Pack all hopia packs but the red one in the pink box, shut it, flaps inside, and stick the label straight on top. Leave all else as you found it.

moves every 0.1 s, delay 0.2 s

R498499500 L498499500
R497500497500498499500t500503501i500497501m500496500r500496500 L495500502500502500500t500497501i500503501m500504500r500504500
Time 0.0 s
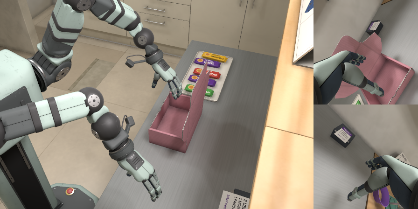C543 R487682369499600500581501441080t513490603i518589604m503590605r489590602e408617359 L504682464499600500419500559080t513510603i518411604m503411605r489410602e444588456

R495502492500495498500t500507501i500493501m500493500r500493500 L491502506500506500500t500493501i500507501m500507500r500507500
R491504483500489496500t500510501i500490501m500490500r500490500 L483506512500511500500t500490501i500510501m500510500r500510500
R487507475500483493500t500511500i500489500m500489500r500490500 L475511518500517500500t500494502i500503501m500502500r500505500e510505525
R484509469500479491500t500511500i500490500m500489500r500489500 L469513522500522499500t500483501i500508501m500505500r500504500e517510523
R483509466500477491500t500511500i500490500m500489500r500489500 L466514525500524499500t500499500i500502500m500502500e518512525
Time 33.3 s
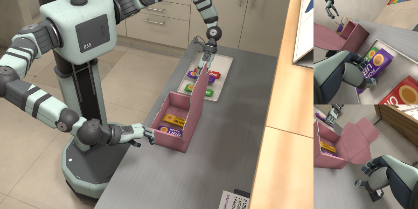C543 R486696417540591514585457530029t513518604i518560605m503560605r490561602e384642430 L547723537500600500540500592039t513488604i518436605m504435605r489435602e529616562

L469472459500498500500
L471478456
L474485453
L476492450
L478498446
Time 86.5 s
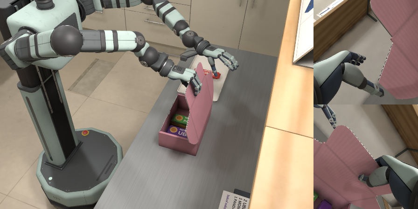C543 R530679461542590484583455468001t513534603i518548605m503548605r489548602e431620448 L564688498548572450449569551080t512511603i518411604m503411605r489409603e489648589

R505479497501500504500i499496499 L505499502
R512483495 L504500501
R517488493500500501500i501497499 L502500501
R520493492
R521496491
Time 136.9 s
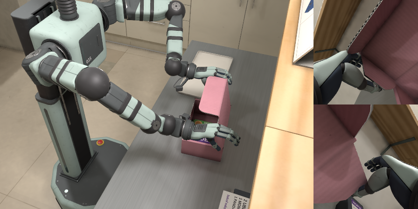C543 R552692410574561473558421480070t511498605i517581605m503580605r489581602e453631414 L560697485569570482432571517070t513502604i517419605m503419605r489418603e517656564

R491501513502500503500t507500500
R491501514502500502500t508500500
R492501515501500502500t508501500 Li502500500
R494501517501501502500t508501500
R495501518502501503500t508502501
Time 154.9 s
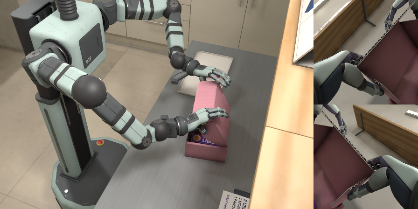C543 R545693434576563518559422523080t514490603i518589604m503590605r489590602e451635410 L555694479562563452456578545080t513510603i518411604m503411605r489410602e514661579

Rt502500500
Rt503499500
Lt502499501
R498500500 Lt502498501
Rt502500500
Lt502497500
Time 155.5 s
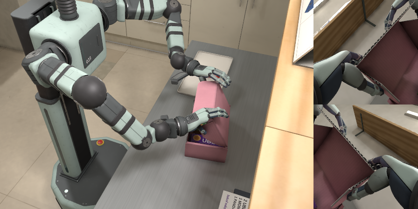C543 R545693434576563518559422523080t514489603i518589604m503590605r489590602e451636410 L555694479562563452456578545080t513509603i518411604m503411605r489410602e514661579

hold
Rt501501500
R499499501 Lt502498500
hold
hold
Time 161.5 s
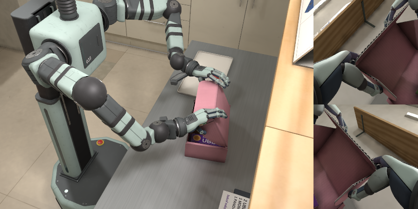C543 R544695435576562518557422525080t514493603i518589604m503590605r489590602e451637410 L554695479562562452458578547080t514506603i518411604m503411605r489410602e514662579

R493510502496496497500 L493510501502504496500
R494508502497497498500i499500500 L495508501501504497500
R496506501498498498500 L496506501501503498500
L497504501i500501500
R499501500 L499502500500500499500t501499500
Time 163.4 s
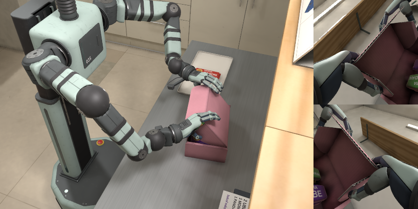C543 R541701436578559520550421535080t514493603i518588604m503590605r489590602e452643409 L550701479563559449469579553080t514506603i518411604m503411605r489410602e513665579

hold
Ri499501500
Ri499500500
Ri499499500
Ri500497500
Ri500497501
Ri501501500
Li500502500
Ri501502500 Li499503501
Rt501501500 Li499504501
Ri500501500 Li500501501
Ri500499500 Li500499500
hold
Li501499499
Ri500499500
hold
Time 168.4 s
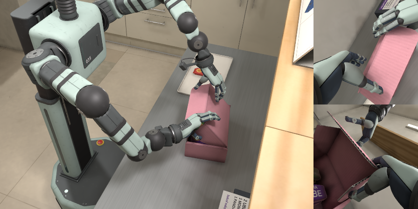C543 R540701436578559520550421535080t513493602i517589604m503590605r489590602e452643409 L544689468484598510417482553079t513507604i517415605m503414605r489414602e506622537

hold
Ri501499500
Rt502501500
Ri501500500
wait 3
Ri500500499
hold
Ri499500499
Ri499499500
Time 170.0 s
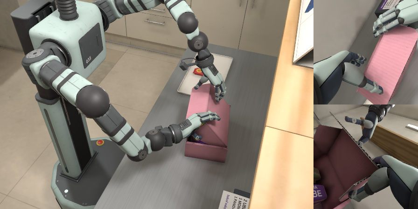C543 R540700436579558520550421535080t513493602i517589604m503590605r489590602e452643409 L544689468485598510417482553079t513507604i517415605m503414605r489414602e507622537

hold
Ri500499500
hold
Ri500497501
Ri500495501
Ri500494502
Ri500494502
Ri500494502
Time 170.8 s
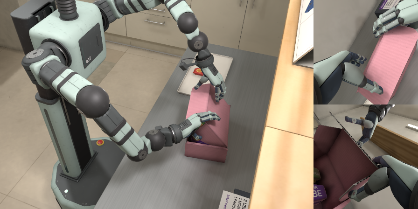C543 R540701436579559520550421535080t514493602i518585605m503590605r489590602e452643409 L544689468484598510417482553079t513507604i517415605m503414605r489414602e507622537

Ri500493501
Ri500494501
Ri500495501
hold
Ri499496501 L499499501
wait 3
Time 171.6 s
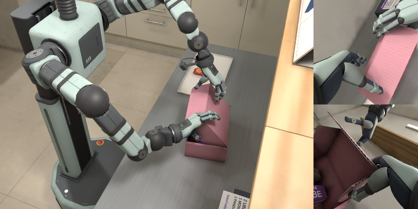C543 R540700436579558520550421535079t514493602i517579606m503590605r489590602e452643409 L544689468485598510417482553079t513507604i517415605m503414605r489414602e507622537

hold
Rt501501500
Ri500498500
Li500499500r500502500
L499504502t500496500i500502500m500503500r500505500
L498511504t500493500i500505500m500507500r500508500
L498513504499500498500t500490500i500508500m500510500r500510500
L499511503497500494500t500489500i500506499m500511500r500511500
Ri501499501 L499508503495500492500t500489500m500511500r500511500e507509513
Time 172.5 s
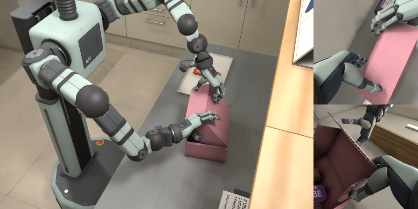C543 R540700436579558520550421535078t514493602i517578606m503590605r489590602e452643409 L544692469485598510417482553069t513502605i517420607m503419605r489420602e507623538

L500506503494500491500t500501500i500490499m500511500r500506500
R499498498 L500505503493500490500t500494500i500500501m500500499r500498500
R498496493 L501503503493500490500t500494500i500501500
R496493486501500501500i500500499 L501503503494500490500t500492500i500507500m500497500r500497500
R494491478501502502500t499499501i500508498 L501504503494500489500
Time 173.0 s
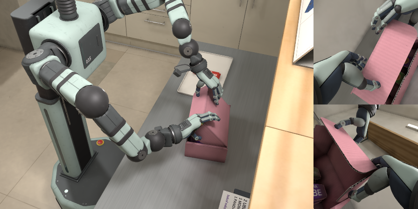C543 R540700435578559520550421535078t514493602i518578607m503590605r489590602e452643409 L545696469501600499416501554057t514495605i517419607m503430605r489430602e510626545

R493492472503505504500t498497501i500511497 L501504503494500489500t499496500i500500498r500501500
R495494477504506504500t498496501i500509498 L500503502495500492500t499495500i500501499m500502500r500503500
Ri500505499 Lt499495500i500503500m500503500
R499499499 L501501502t500495500i500503500m500504500r500503500
Lt500495500i500503500r500503500
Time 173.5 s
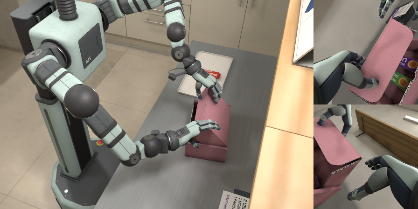C543 R537697423577562518556422528080t513490603i518588604m503590605r489590602e446639405 L545698470518598489418521553050t513489605i517425606m503429605r489429602e512628550

Lt500495499i500503499m500503499r500503500
L499499501t499495499r500503500
Lt499494499i500503500m500503500r500503500
Li500504500m500504500r500503500
R499499501
R498498496501502501500 L499500501499500498500
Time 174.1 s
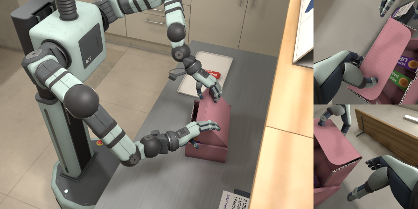C543 R538697423577562518556422528080t513489603i518589604m503590605r489590602e446639405 L546698470518598489418521553043t513486604i517428605m503432605r489435602e512628551

R496497489502504503500 L499501501497500497500t500494500
R494496481503507505500 L499502502496500494500m500504499r500501500
R493495474505509507500 L499503503495500492500t500494499i500504500
R494496476505508507500 L499504503494500491500t500494499i500504500m500505499r500502500
R496497483504506505500 L498506503495500491500i500504500
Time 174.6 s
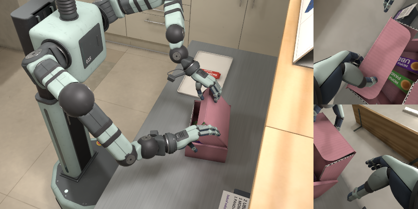C543 R536696416574565514562425520080t513489603i518589604m503590605r489590602e443636404 L546698470524596485419529552040t513484604i517430605m503434605r489436602e512628552

R498498492502504503500 L496507503496500492500i500504500m500505500
L495508503496500494500i500504500r500501500
L496506503497500496500t500496500r500501500
hold
hold
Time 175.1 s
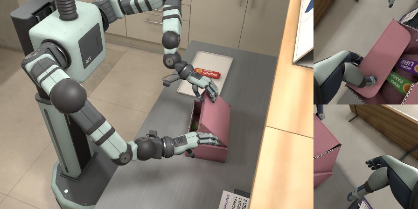C543 R534695409571570512569428511080t513489603i518589604m503590605r489590602e439632402 L545700470537590476425544548036t513482604i517432605m503436605r489438602e514632553

Lt500498500i500502500
Lt500499500i500501500m500503500
Lt500501500m500502500
Li500500499
hold
R500499502 Li500499500
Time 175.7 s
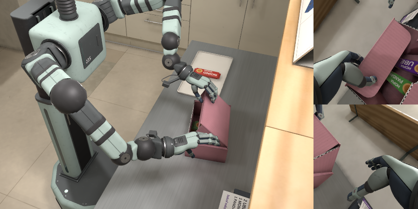C543 R534696409571570512569428511080t513489603i518589604m503590605r489590602e440632402 L544701471538589476425545548036t513483604i517432605m503436606r489439602e514632554

Lt499500500
hold
hold
Lt499498500i500501500
L499502501499500499500i500502500
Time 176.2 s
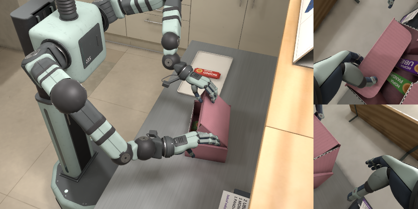C543 R534695409571570512569428511080t513489603i518589604m503590605r489590602e440632402 L544701471538589476425545548038t514484604i517431605m503436606r489439602e514632554

L498505502498501497500
L497509503496501494500i500501500
L494514504494501490500
L491518504492501488500t500499500
L492519504492500488500
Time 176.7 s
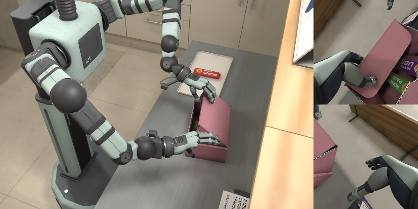C543 R534695410571570512569428511080t513489603i518589604m503590605r489590602e440632402 L543703471544585471429553547038t513484604i517432605m503436606r489439602e514633554

L494516504493499488500t499500500i500499500
L495513503493500490500
L497510502495500492500t499499500
L499505502497500496500t499496499i500501500
Lt500494499i500503500
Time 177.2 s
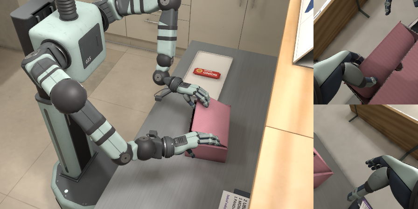C543 R534696409571570512569428511080t513489603i518589604m503590605r489590602e440632402 L540711472561569460443573538040t513486605i517431605m503435606r489438602e508631533

Lt500493499m500503499
Lt500495500i500501500
Lt499496500
Lt499497500r500501500
R498500498500501500500 L499498501504500505500t500499500m500501500r501500500
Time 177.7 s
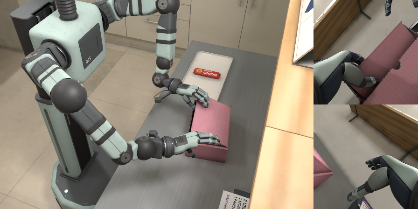C543 R534695410571570512569428511080t513489603i518589604m503590605r489590602e440632402 L540711472561568460443573537038t513485604i517433605m503435605r489438602e508632531

R496501495500503500500 L497495500508500512500t500500499m500499500r500499500
R494503491500506501500 L495494500509500516500i500499500e522528566
R490504484500510502500 L496495501509500516500t500499500i500499500m500499500r500499500e514537553
R486506475500514502500 L496498503510500515500t500499500i500499500r500499500e506534531
R483508470500516503500 L495501503510500514500t500501500i500499500m500499500r500498500e503522510
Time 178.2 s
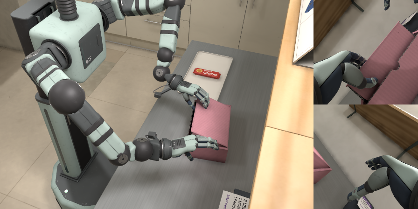C543 R532697406571570507570429506080t513489603i518589604m503590605r489590602e438632402 L538710472547582468431557545043t514487604i517430605m503432606r489436602e515637550

R483509469500516504500 L494505503509500513500t499506500i500495500m500496499r500493500e501512499
R484508469500517503500 L494509503507500511500t499508500i500492500m500494499r500490500e500504494
R484508471500517503500 L494511503506500509500t499507500i500493500m501496499e499503493
R485507473500515503500 L497510502505500507500i500495500m501498500e500501493
R488506478500512503500 L498511501503500505500i501500500e499504496
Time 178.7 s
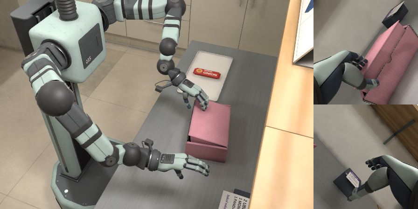C543 R523702388565574486572433483080t513489603i518589604m503590605r489590602e432630399 L535713474526595483421531552056t513493604i517423605m503425605r489428602e517648557

R492504485500509502500 L498510501i500503500m500501500
R495502492500505501500 L498509501i500504500m500502500
R498500498500502500500 L499507501i500504500
R499499500 L499507501m500503501
L499507501i500503500m500504502
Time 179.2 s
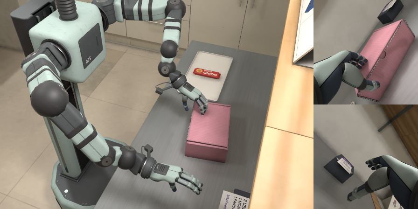C543 R518704378560576476571436471080t513489603i518589604m503590605r489590602e429630397 L534718474522597486419526553060t513495604i518423605m503422604r489426602e517650555

Lm500505502
Li500504500
Lm501506502
Lm501506502
Lm501507502
R501500501
R501500500 Lm501507502
hold
Lm501508501
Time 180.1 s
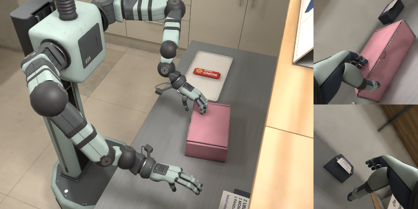C543 R518704378560576476571436471080t513489603i518589604m503590605r489590602e429630397 L535717474523596485419527552057t513495604i518426605m503424605r489426602e517650555

Li500499500m501508501
hold
L496506503502501503500m501508501
L493505504i500499500
L487505507501502503500m501510501
L480504511501504502500m501512500
L474504514501504502500m500515499
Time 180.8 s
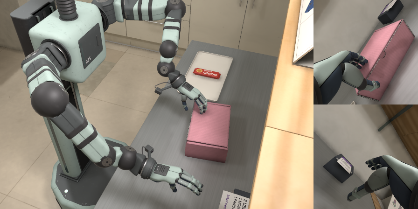C543 R519705378560577476571436471080t513489603i518589604m503590605r489590602e429630397 L533717475522597486419526553059t513495604i518426605m503421606r489426602e517650555

L472505515501504502500m500516499
L472505516501504502500m500517498
L472506516502504502500m500517498
L473506516502504502500m500516498
L474502514500504501500m500501500
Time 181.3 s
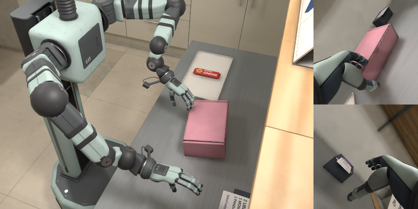C543 R518704378560576476571436471080t513489603i518589604m503590605r489590602e429630397 L520717482521597484423526559057t513495604i518425605m504426605r489426602e517649559

L475500514500504500500m500491501
L478501512500503500500m499489501
L483501508
L490502505500501500500
L495502503
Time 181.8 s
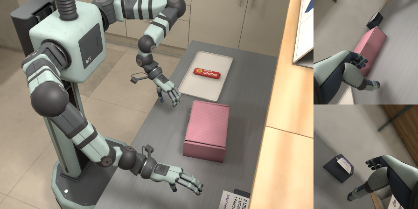C543 R519704378560577476571436471080t513489603i518589604m503590605r489590602e429630397 L508719489518597484427525564056t513495604i518425605m504428605r489425602e517648557

hold
hold
hold
L505495493t500501500m500499500r500499500e500493501
L513489485499498499500t500503500i500498500m500497500r500498500e498486497
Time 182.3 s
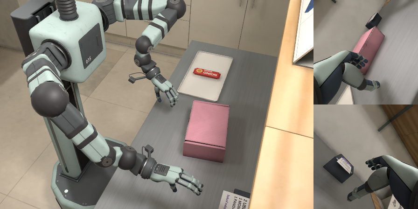C543 R519705378560577476571436471080t513489603i518589604m503590605r489590602e429630397 L506720490518597484428524564057t513495604i518425605m503426605r489425602e517648555

L523483476498497497500e499486493
L530480468497497496500t500502500
L533479465496496496500
L535479466496496496500
L538484468497497496500
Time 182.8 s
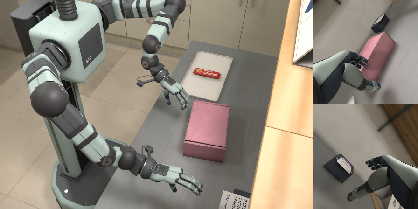C543 R519705378560577476571436471080t513489603i518589604m503590605r489590602e429630397 L520712475524595481426531559061t512498604i518424605m503423605r489423602e515641551

L541490471497498495500e500505492
L545494472496498495500
L545498474496498496500
L547498474496498495500
L546498474496498495500
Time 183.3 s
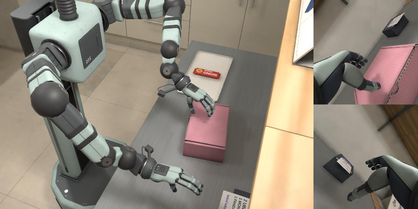C543 R519705378560577476571436471080t513489603i518589604m503590605r489590602e429630397 L544707457532592477425540554062t512498604i518424605m503423605r489423602e514642544

L546499474496498495500
L544501475497498496500
L541507479497498496500
L535514485
L524521492
